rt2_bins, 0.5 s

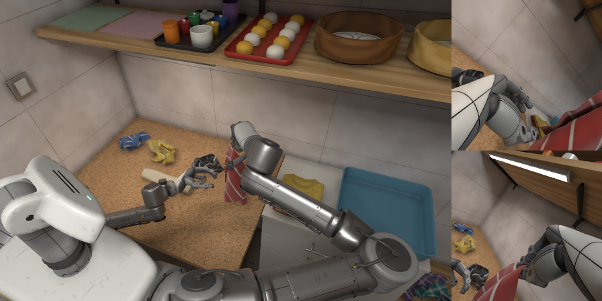R 588 -102 1182, 36 31 -88, 67 56 48, 0, tips 17 40 135, 26 50 134, 4 48 134, -11 47 60. L 576 6 965, 24 -96 -14, -97 -24 0, 35, tips 14 -26 134, 25 -76 135, 7 -77 135, -11 -43 71. Base. Camera -28 -374 1806, 64 33 -69, 41 -91 -5

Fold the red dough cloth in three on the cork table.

0 128 128 128 128 128 128 255 128 128 128 128 128 128 128 128 128 128 128 128 129 107 129 124 128 122 177 128 126 128 128 129 128 128 131 128 128 128 129 128 128 128
